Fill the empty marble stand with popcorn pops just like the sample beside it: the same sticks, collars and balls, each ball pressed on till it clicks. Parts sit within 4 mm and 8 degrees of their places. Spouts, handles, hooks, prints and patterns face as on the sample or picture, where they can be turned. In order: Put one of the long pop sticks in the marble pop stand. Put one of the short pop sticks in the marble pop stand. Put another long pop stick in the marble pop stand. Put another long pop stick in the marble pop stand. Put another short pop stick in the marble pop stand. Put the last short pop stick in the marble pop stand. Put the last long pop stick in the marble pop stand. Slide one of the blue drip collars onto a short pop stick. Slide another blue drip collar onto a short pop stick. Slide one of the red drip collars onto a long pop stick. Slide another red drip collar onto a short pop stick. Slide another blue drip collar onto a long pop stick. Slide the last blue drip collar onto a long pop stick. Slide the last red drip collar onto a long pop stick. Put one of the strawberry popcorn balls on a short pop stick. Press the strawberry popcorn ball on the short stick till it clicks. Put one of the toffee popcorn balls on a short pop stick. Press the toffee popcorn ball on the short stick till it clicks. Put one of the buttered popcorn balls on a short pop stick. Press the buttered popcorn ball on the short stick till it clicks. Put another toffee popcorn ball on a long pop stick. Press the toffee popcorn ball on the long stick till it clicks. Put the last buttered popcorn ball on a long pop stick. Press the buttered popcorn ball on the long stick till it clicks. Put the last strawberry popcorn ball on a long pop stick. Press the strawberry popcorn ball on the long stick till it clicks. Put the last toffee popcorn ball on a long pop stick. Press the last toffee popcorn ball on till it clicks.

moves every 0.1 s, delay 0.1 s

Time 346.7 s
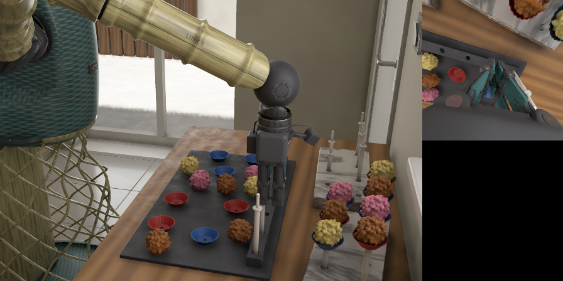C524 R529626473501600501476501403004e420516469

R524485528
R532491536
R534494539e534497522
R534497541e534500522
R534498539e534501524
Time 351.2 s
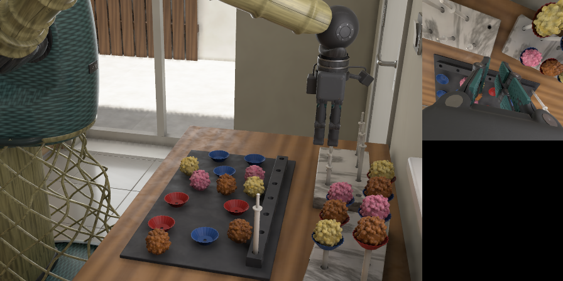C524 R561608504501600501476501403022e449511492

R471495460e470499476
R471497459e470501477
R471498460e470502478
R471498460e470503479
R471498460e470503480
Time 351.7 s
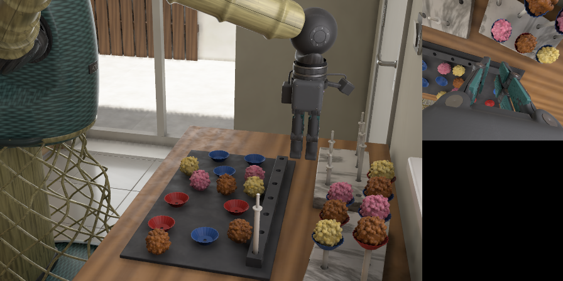C524 R545606482501600501476501403022e431511479

R470500460e471505480
R471500460e471507481
R473502463e474507484
R477504469e479507487
R484506478e486507490
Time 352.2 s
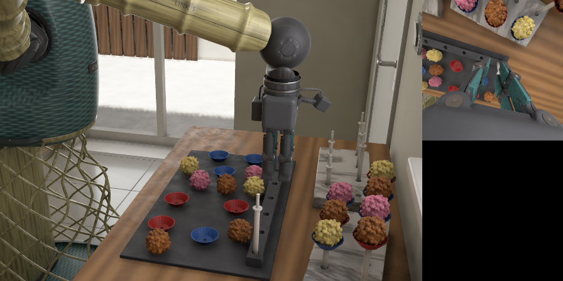C524 R529607460501600501476501403022e414514468

R491508489
R496507495
hold
hold
hold
R499505502
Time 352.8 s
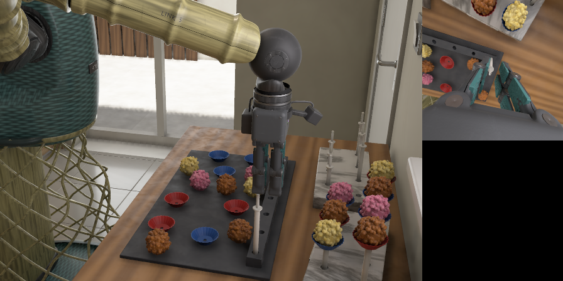C524 R525610455501600501476501403022e410516465

R499511502
R499516501
R500517501
R500514502
R500510502
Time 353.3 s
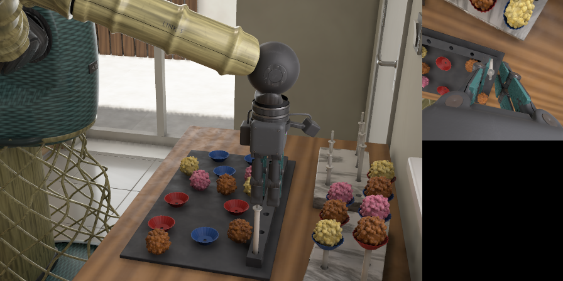C524 R525616455501600501476501403022e412518464

R500506501
hold
hold
R500499501500500500478
hold
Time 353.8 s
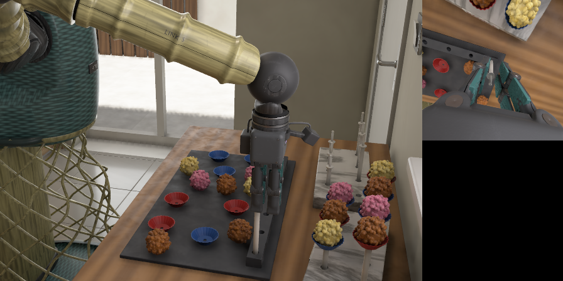C524 R525619455501600501476501403022e412519464

hold
hold
hold
hold
R500494501e497502498
R500487501
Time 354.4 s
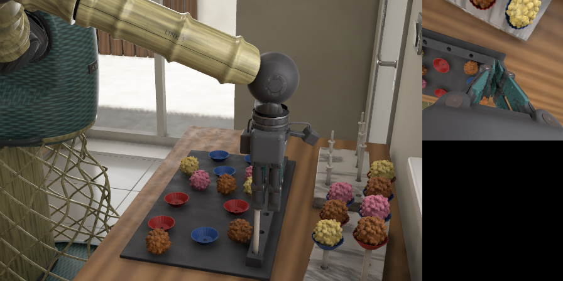C524 R525619455500600501476501403004e413519464

R500476500
R501465502
R505456506
R509452510e503484510
R517454515e510485513
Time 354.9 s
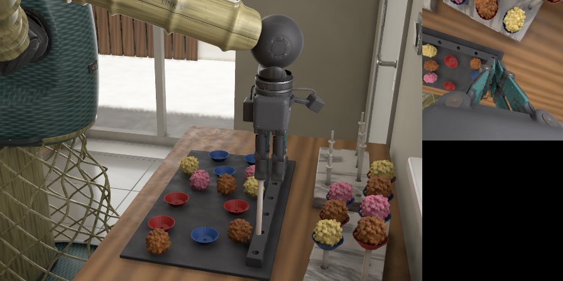C524 R526602456501600501476501403004e410514466

R523460520e519485517
R530467526e527486521
R534474530e532489523
R537481532e535492524
R539486533e536495524
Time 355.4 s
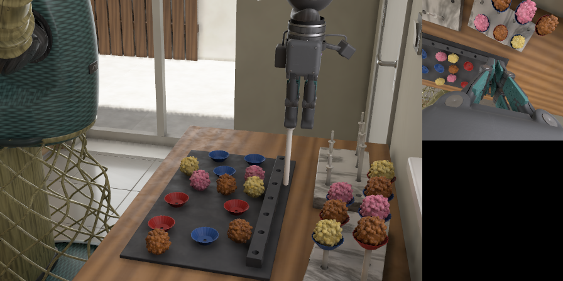C524 R542583469500600501476501403004e421506476

R539491533e537499525
R539495534e537502526
R539498534e538504526
R540501534e538506527
R539506534e538510528
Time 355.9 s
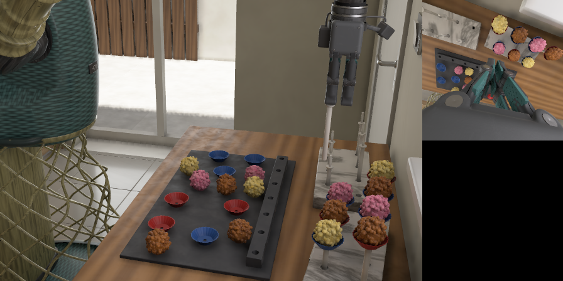C524 R564579488500600501476501403004e442506490

R538511534e537514527
R536518531
R533525528
R528534524
R522540519
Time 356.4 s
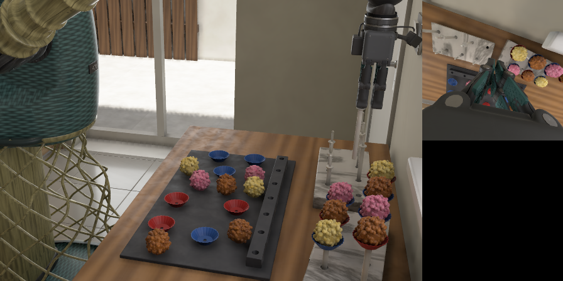C524 R584589505500600501476501403004e463515506

R513541512
R506536505e509518499
R502526502
R500515500
R499506501
